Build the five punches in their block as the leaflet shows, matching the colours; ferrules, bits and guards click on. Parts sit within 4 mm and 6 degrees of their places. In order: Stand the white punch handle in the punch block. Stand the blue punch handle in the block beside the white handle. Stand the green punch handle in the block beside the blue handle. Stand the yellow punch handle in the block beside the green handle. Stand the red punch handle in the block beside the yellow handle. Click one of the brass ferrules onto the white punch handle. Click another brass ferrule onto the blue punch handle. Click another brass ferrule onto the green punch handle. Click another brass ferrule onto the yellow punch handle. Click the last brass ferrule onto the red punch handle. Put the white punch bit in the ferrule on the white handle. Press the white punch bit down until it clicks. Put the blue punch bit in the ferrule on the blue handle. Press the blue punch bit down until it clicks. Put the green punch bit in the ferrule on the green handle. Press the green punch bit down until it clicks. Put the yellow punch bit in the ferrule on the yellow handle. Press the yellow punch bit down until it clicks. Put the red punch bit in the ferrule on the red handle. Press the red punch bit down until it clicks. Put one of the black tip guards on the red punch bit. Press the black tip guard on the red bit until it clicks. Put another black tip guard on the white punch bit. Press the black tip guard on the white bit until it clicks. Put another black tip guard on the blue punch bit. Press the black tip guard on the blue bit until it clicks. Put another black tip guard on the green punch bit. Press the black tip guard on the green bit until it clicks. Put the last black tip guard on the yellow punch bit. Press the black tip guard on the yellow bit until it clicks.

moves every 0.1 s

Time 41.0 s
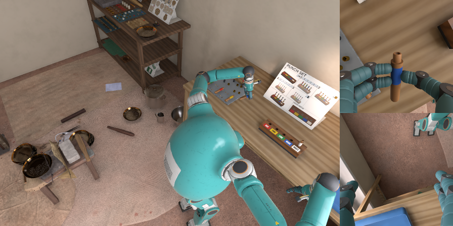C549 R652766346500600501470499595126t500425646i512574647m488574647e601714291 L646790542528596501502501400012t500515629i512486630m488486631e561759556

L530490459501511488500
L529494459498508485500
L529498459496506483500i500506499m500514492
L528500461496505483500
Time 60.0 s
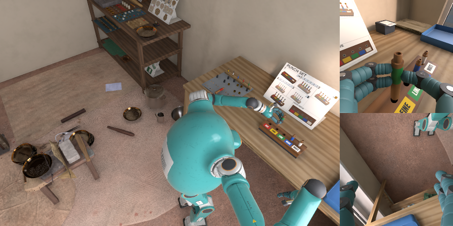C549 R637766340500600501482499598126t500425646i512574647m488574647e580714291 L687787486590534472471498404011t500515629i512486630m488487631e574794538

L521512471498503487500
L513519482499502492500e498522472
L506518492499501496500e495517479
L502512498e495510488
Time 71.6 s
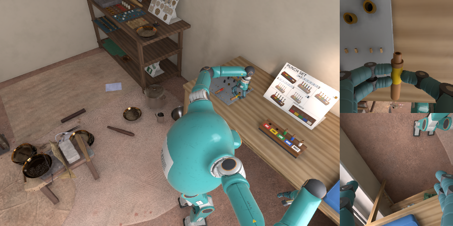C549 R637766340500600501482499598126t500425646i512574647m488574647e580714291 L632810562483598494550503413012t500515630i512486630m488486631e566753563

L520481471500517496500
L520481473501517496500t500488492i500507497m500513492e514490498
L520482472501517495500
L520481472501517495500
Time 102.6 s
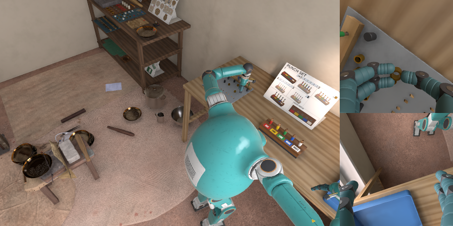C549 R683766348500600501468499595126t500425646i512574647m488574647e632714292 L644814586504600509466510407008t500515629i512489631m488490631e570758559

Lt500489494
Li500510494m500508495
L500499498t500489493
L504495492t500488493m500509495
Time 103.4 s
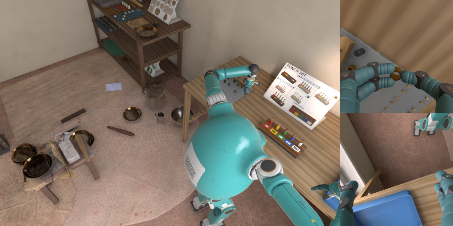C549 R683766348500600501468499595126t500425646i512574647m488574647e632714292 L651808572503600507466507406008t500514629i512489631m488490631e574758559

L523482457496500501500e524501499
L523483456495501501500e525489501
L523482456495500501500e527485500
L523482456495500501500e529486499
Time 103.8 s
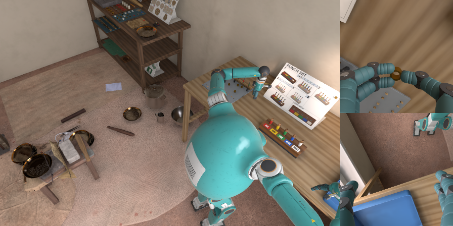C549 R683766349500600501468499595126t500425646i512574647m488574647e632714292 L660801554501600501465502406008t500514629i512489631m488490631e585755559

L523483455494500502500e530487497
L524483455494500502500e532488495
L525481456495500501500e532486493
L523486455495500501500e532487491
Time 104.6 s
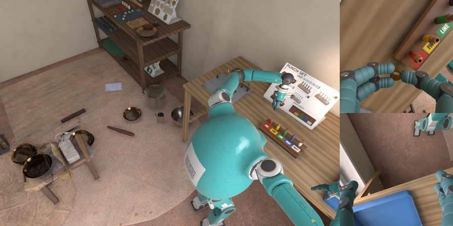C549 R683766349500600501468499595126t500425646i512574647m488574647e633714292 L680789513496599487465486407008t500514629i512489631m488490631e615746550

L525498453495500501500
L525500452495501501500
L525500453495501501500
L525500453496500501500
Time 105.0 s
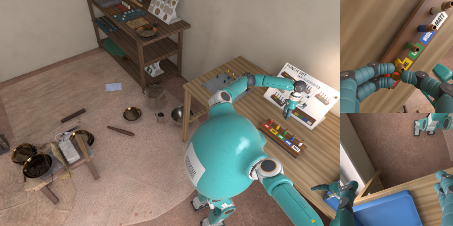C549 R683766349500600501468499595126t500425646i512574647m488574647e633714292 L692788489493598479465478409008t500514629i512489631m488490631e630747539

L524500454496500500500
L524500454495500500500
L525500453495500501500
L525501453496500501500
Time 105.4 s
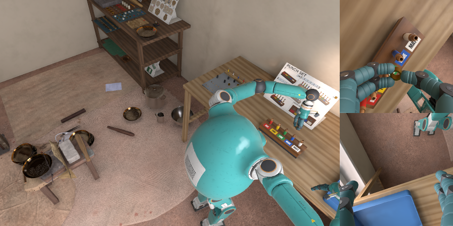C549 R683766349500600501468499595126t500425646i512574647m488574647e633714292 L701788471492596473465472410008t500514629i512489631m488490631e642747524

L523503454496500501500
L518509465497500500500
L512516478498500500500
L505516490
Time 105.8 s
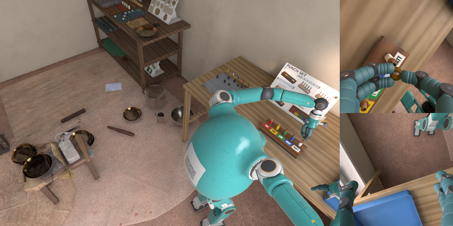C549 R683766348500600501468499595126t500425646i512574647m488574647e633714292 L709793455490595469466467412008t500514629i512489631m488490631e650748509

L501511497
L500505501
L500502501
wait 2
L500501500i500512492
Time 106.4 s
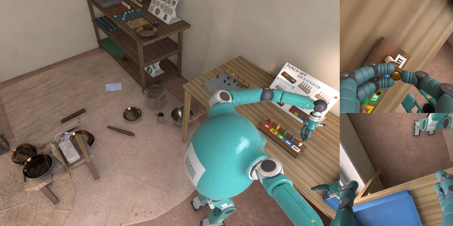C549 R683766348500600501468499595126t500425646i512574647m488574647e633714292 L709795455490595469466468412008t500514629i512489631m488490631e650749508

L500504500500500499500
L499506501
L500505501
L500503501
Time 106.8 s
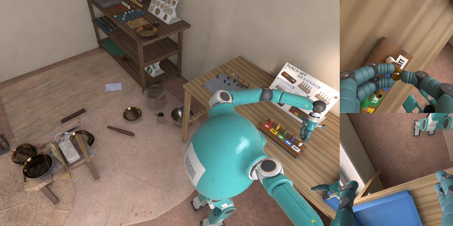C549 R683766348500600501468499595126t500425646i512574647m488574647e633714292 L709797455491595469465468412008t500514629i512489631m488490631e649750509

L500502499
L499502498
L499501497504500498500
L499501497511500496500
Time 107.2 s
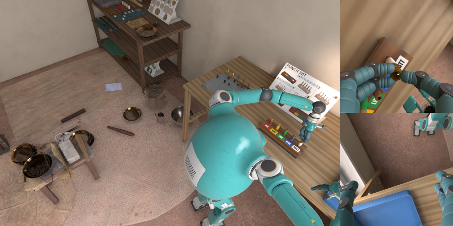C549 R683766349500600501468499595126t500425646i512574647m488574647e633714292 L709798454491595470465469412008t500514629i512489631m488490631e649750509

L499500497516500494500
L499500497518500493500
L499501497518500493500
L499501497518500493500
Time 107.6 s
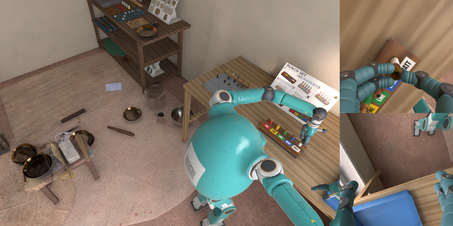C549 R683766348500600501468499595126t500425646i512574647m488574647e633714292 L709798454502600497463498407008t500514629i512489631m488490631e651746505

L500502499514500495500
L500503500
L500504501
L500505501500500500500
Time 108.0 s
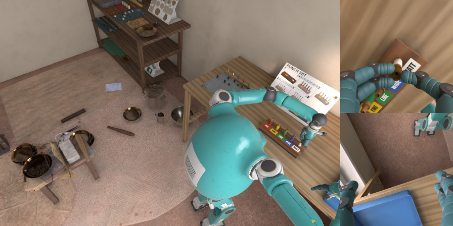C549 R683766348500600501468499595126t500425646i512574647m488574647e633714292 L709799454507599509464511407008t500514629i512489631m488490631e652744503

L500505501
L500505501
L500504501
L500500500
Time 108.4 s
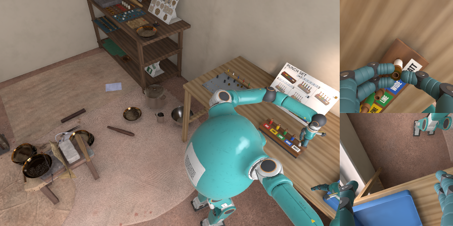C549 R683766348500600501468499595126t500425646i512574647m488574647e632714292 L709801454508599509464511407008t500514629i512489631m488490630e652745503

hold
hold
hold
hold
hold
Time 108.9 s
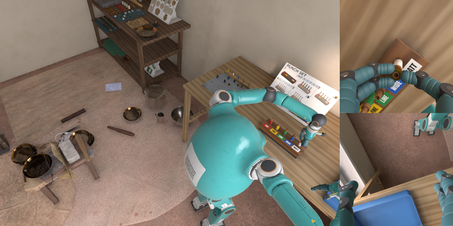C549 R683766348500600501468499595126t500425646i512574647m488574647e633714292 L709801454507599509464511407008t500514629i512489631m488490631e652745503

L500505500
L500509500t500483489i500517489m500513493
L499511500t500482488i500518488m500514492
L499513501t500481488
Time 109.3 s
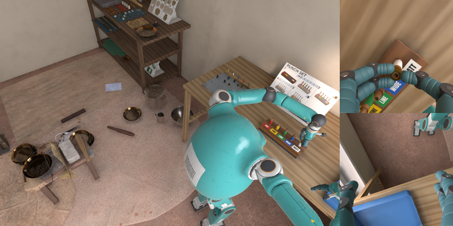C549 R682766348500600501468499595126t500425646i512574647m488574647e632714292 L709801454508599509464511407008t500514629i512489631m488490630e652745503

L500514501t500481487i500517490m500516491
L500512501
L499507502m500516491
L499502502
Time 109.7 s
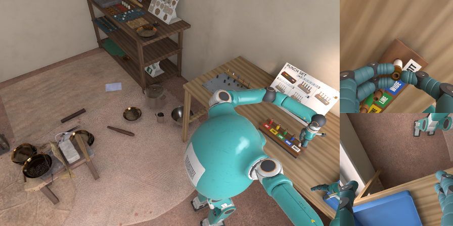C549 R682766348500600501468499595126t500425646i512574647m488574647e633714293 L709801454508599509464511407008t500514629i512489631m488490630e652745503

L500501501
hold
hold
hold
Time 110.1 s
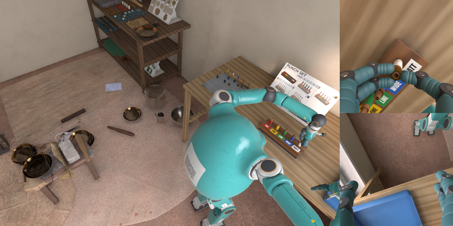C549 R683766348500600501468499595126t500425646i512574647m488574647e633714292 L709801454507599509464511407008t500514629i512489631m488490630e652745503

Lt500485490i500514492m500512493
Lt500495497i500505498m500504498
Lt500501500i500499500m500499500
Lt500502500i500498500m500498500
Lt500504500i500496500m500496500
Lt500505500i500496500m500495500
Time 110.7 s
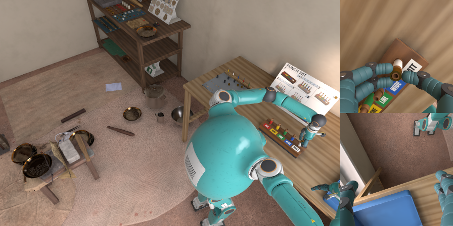C549 R683766348500600501468499595126t500425646i512574647m488574647e632714292 L709801454507599509464511407013t500517629i512486631m488487630e652745503

Lt500503500i500495499m500495500
Lt500501500i500497499
L500499500t500499500
L500490501
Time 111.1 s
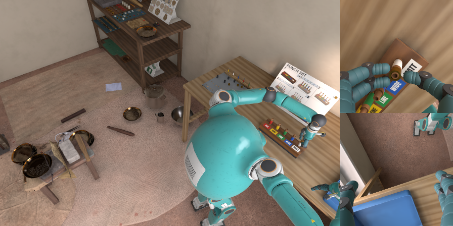C549 R683766348500600501468499595126t500425646i512574647m488574647e632714292 L709801454507599509464511408019t500519629i512483630m488483631e652745503

L498481504
L490481517
L482488532
L477495543
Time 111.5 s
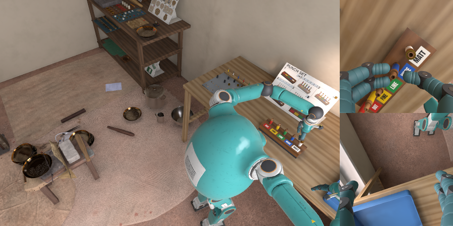C549 R683766348500600501468499595126t500425646i512574647m488574647e632714292 L704794464508599509464511408018t500518629i512483630m488483631e649741511

L475501546500499501500t500501500i500499500m500498500
L474504547
L474505546
L473505547
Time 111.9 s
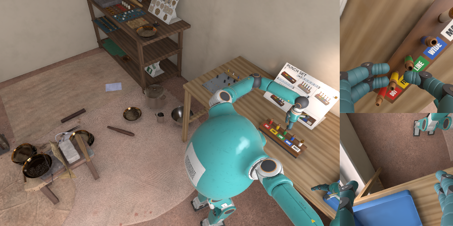C549 R683766348500600501468499595126t500425646i512574647m488574647e632714292 L692795485507599509464511407020t500519629i512482631m488481631e638742531

L474504547500500501500
L474504548500500502500
L474504547
L474504547
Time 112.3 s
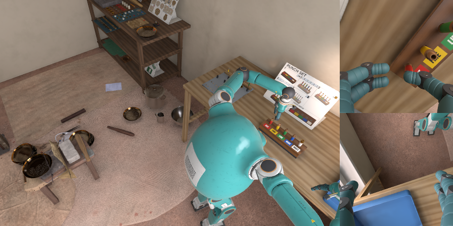C549 R683766349500600501468499595126t500425646i512574647m488574647e632714292 L681797506506599509464511407021t500519629i512482631m488481631e621741546

L474503547
L473504547500499501500
L473504547
L474504547
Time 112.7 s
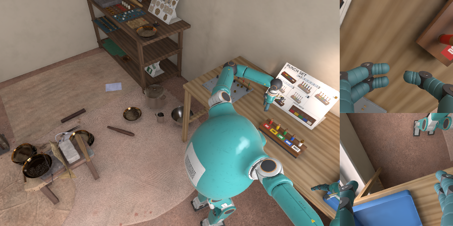C549 R683766349500600501468499595126t500425646i512574647m488574647e632714292 L670798527505599509465510407021t500519629i512482631m488481631e602738556

L474503547501500501500
L474503547
L475503547
L474504547
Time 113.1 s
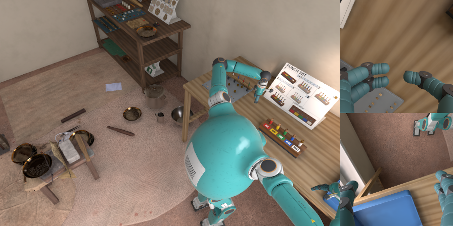C549 R683766348500600501468499595126t500425646i512574647m488574647e632714292 L658800548505599509465510407021t500519629i512482631m488481631e585733560

L473504547500499501500
L474503547
L474503548
L474504547
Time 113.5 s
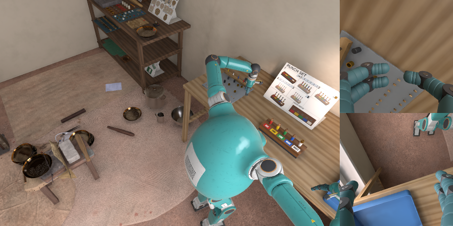C549 R683766348500600501468499595126t500425646i512574647m488574647e632714292 L647802569504600509466510407021t500519629i512482631m488481631e573728561

L474504547
L474507546
L476511544501500501500
L484519530
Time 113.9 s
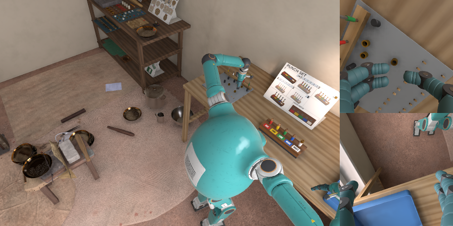C549 R683766348500600501468499595126t500425646i512574647m488574647e632714292 L637806589503600509466510407021t500519629i512482631m488481631e567725560

L491526515
L497522505
L500513501
L500506499
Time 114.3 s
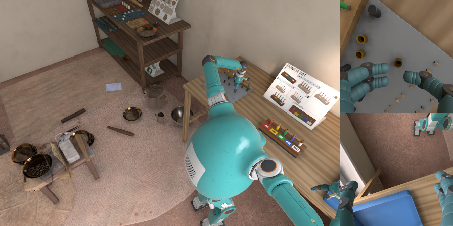C549 R683766348500600501468499595126t500425646i512574647m488574647e632714292 L635814591503600509466510407021t500519629i512482631m488481631e568729561

hold
L500500500
hold
L500501500
L500507500
L501513500
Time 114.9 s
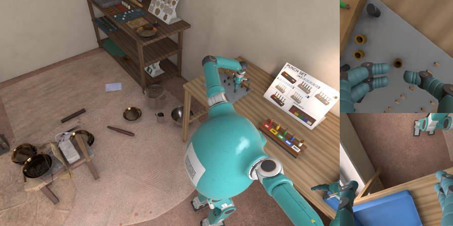C549 R683766348500600501468499595126t500425646i512574647m488574647e632714292 L635815591503599510466510407021t500519629i512482631m488481631e568730561

L501518500500499499500
L500520500
L500517500500500500500
L500510500
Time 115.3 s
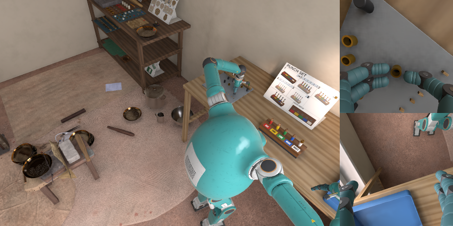C549 R683766349500600501468499595126t500425646i512574647m488574647e633714292 L635822591503599509467510406021t500519629i512482631m488481631e569734561

L500504500
L500501500
Lt500495500i500504500m500504500
Li500505500m500505500
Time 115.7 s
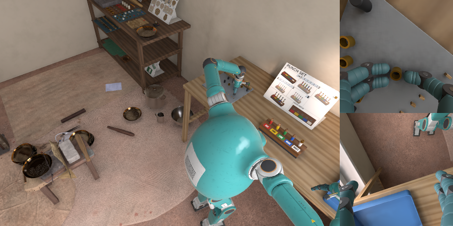C549 R683766348500600501468499595126t500425646i512574647m488574647e633714292 L635824591503599510466510406020t500519629i512482631m488481631e570734561

Lt500495500i500505500m500505500
Lt500497500i500505500m500505500
Lt500497500i500505500m500505500
Lt500503500i500499500m500502500
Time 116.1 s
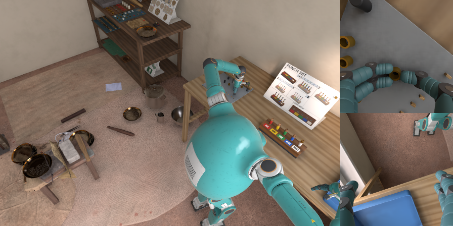C549 R683766348500600501468499595126t500425646i512574647m488574647e633714292 L635824591503599510466510406009t500514630i512487631m488488631e570734561

Lt500497498i500503498m500503498
Lt500492495i500507496m500506496
Lt500491495i500507496
L500496500t500493496
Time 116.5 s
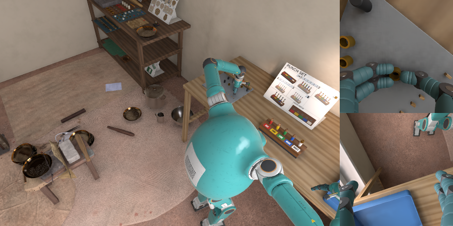C549 R683766349500600501468499595126t500425646i512574647m488574647e633714292 L635824591503599510466510406008t500513629i512488630m488489630e570734561

L500492500t500492496i500508497m500506497
L500487500
L500483500
L500482500
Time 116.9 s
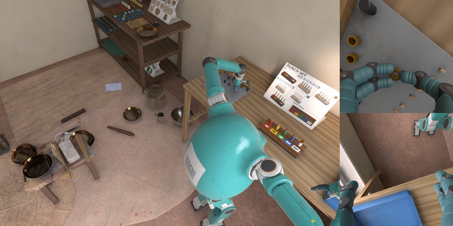C549 R683766349500600501468499595126t500425646i512574647m488574647e633714292 L635819591504599510466510406008t500513629i512488631m488489630e568732561

L500485500
L500492500
L500497500
hold
